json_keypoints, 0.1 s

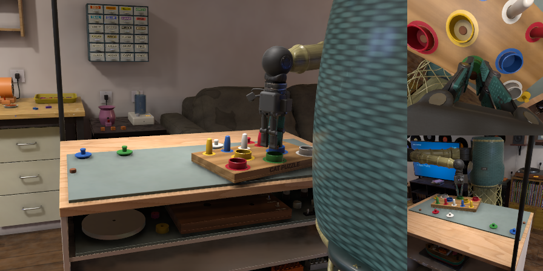R 510 -180 93, 0 0 -100, 17 -99 0, 16. Camera -240 675 380, 76 -61 -24, -62 -79 2
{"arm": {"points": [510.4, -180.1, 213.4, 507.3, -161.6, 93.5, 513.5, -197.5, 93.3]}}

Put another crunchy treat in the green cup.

{"arm": {"points": [510.4, -179.7, 211.2, 507.6, -162.7, 91.3, 513.4, -195.9, 91.2]}}
